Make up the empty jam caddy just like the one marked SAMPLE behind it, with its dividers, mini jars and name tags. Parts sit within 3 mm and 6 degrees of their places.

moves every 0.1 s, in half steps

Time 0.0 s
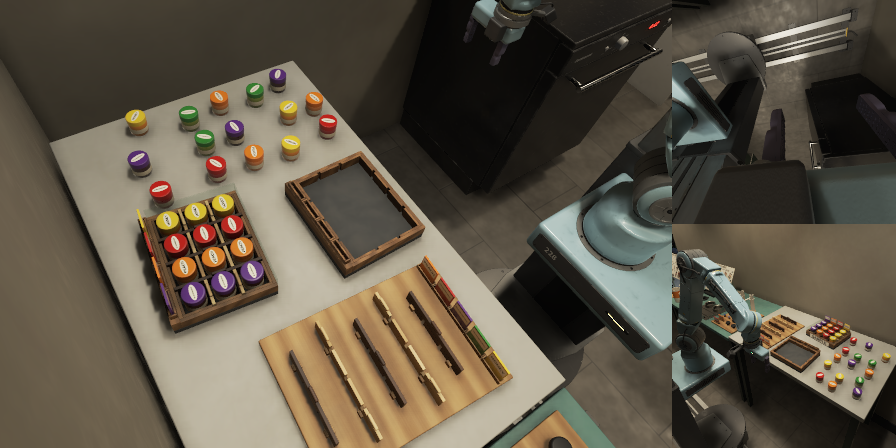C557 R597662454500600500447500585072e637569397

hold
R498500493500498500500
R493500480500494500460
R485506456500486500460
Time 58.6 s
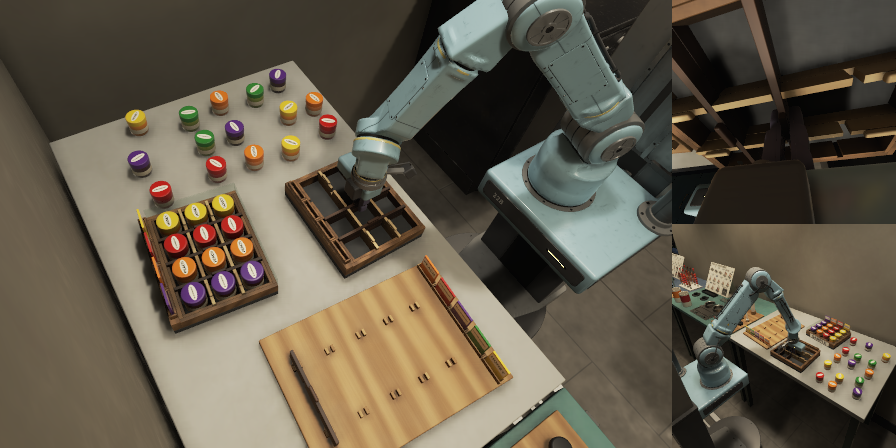C557 R533714396498600499447500585009e575593396

hold
hold
R500498500
R501492498
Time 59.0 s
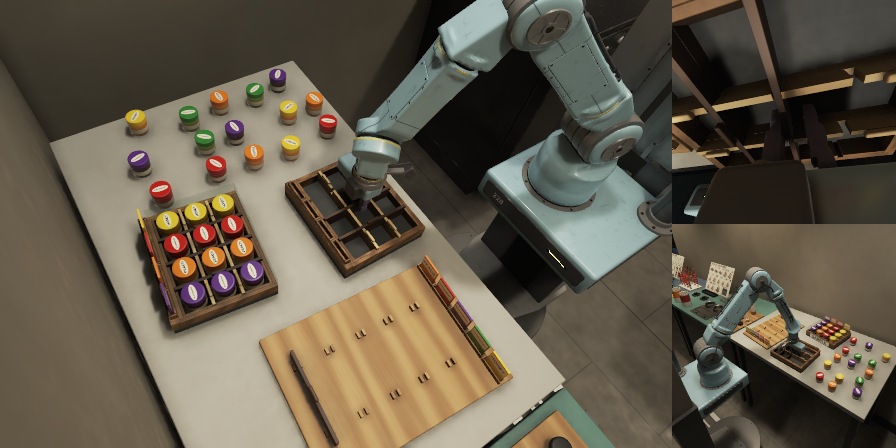C557 R533714396498600499447500585019e575592396

R502478497
R502458497
R499448492500498500500
R493454475500488500500
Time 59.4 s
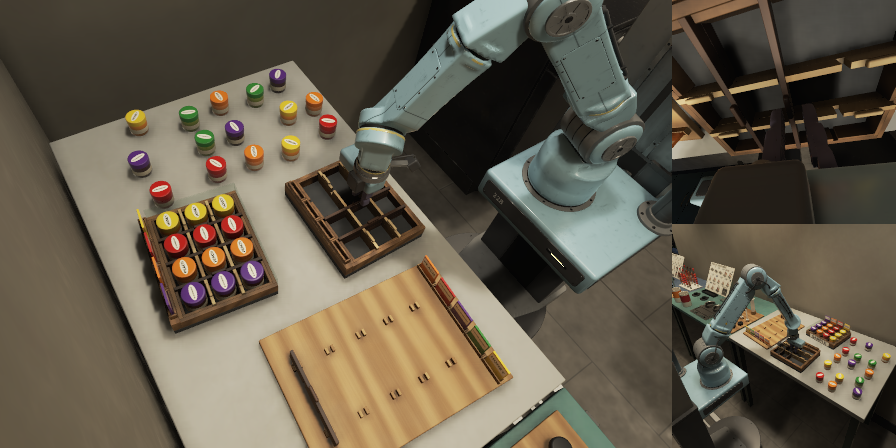C557 R533707395498600499447500585019e580588396

R487466450500476500504
R481478418500460500500
R476486395503450500500
R471492381503444500500
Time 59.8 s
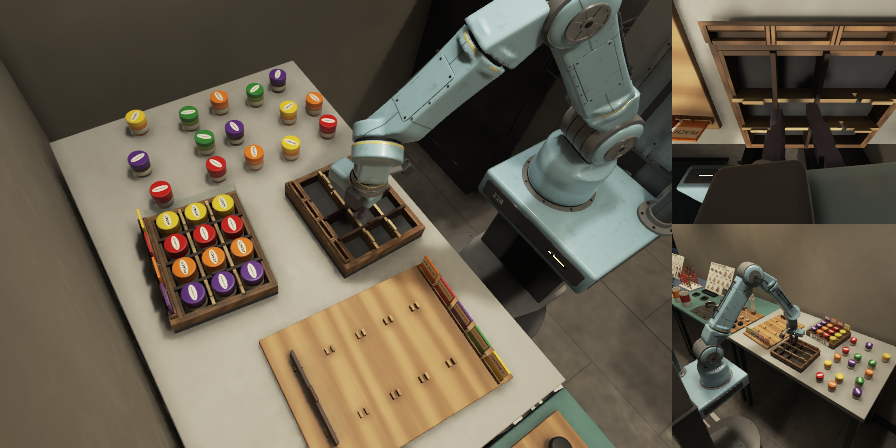C557 R530701382498600499430499571023e582588390

R471494379500442500500
R469498380500442500500
R471502379500440500500
R471504379500440500500
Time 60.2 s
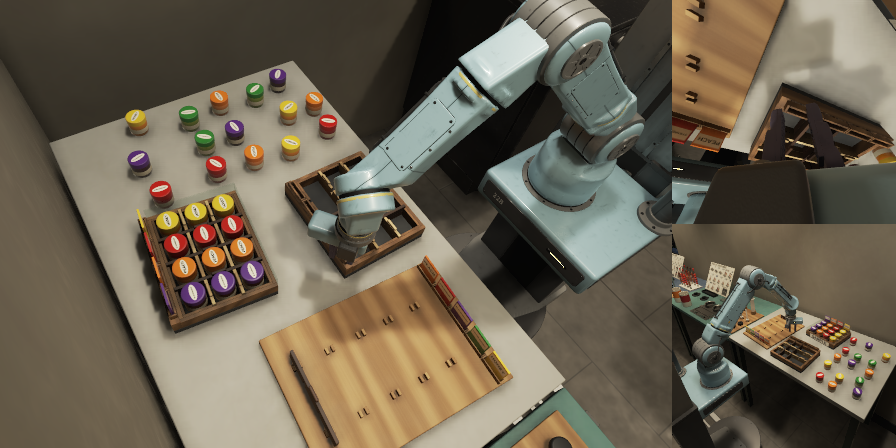C557 R522700353499600500404499529023e578595380

R472504380500442500500
R471506379500442500500
R471508381500442500500
R471510384500444500500
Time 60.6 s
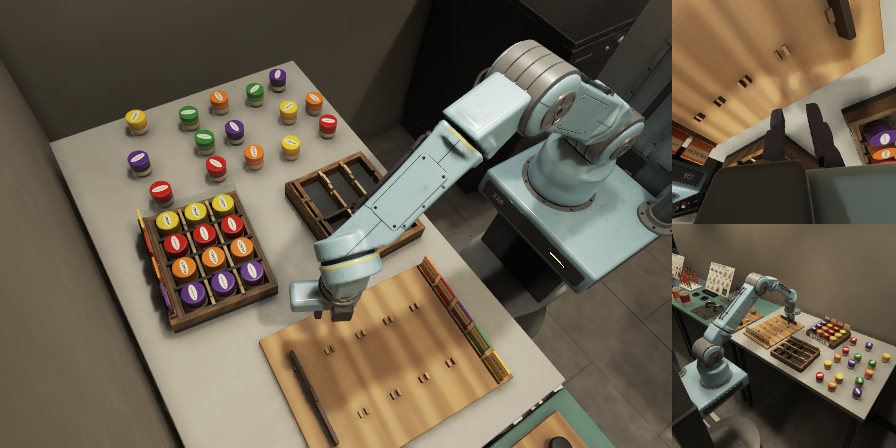C557 R516701330500600500400500490023e572609369

R474512391500450500500
R476512405500460500500
R480512420500472500500
R484512441499484502500
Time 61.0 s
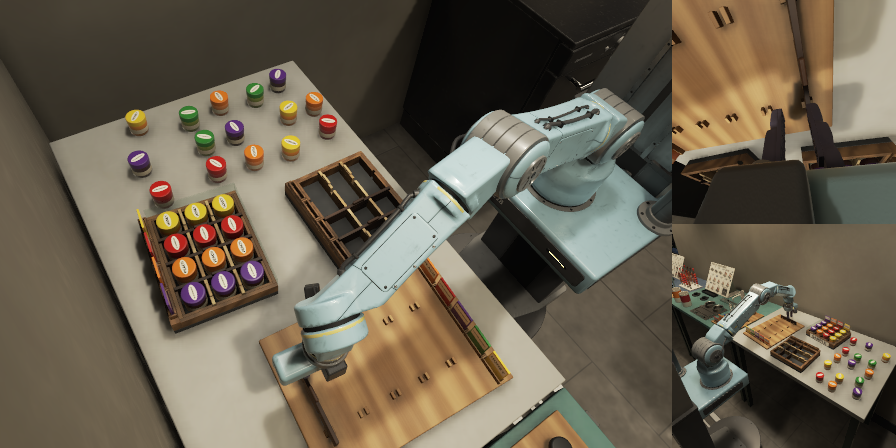C557 R510703306500600501410500456023e569629357

R490512463
R495506484
R498504493
R500502497
